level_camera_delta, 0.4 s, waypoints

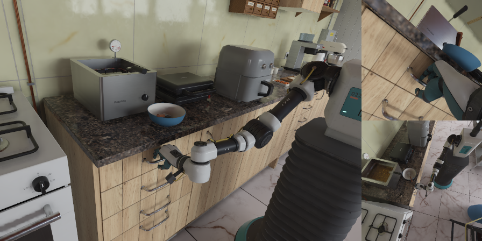R -35 547 736, -44 77 47, -52 -64 57, 16, tips 15 25 124, 15 68 125, 7 44 70, -10 41 63, -22 39 57. Camera 577, 5 43 90, 99 -11 0

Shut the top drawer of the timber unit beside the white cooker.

R512486488500500500516t500489500i500512500m500500504r500500503l500500501
